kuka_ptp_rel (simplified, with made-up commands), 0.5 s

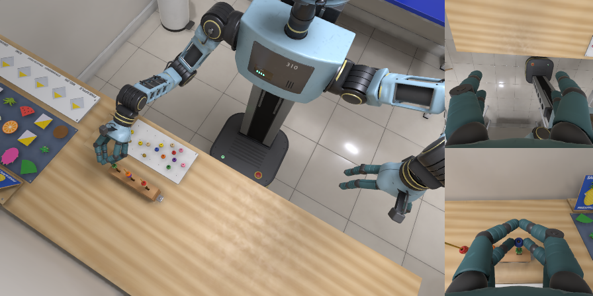R joints 12 23 9 113 22 -70 94, 593 -364 189, 84 -5 -54, -5 -100 0, 0, tips 19 -6 130, 19 7 130, -19 14 131, -19 -15 131. L joints 164 52 -137 89 128 -110 116, 404 341 456, 0 0 -100, 0 -100 0, 112, tips 19 66 131, 19 -66 131, -19 -66 131, -19 66 131. Torso joints 708. Base. Camera 716 68 1078, -36 -12 -93, -47 88 6

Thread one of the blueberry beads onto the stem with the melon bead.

R: PTP_REL {A1 -3.94, A2 -1.38, A3 -0.56, A4 -3.00, A5 -1.05, A6 6.96, A7 -1.02}
R: GRIP(0.2)
